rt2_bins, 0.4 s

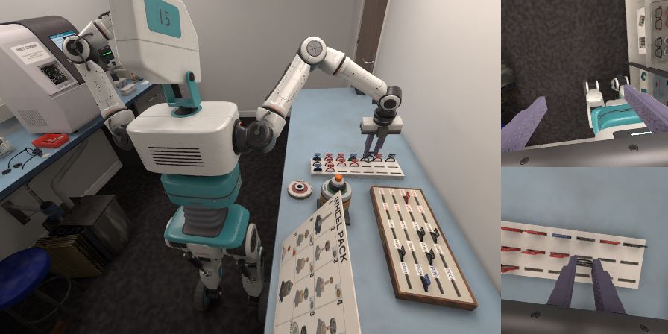R 284 -650 103, 19 0 -98, 1 -100 1, 25. L 335 163 433, 0 0 -100, 0 -100 0, 128. Base. Camera -566 -377 700, 75 22 -62, 20 -97 -11

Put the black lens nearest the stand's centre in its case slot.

0 75 116 165 124 121 76 255 128 128 128 128 128 128 0 128 128 128
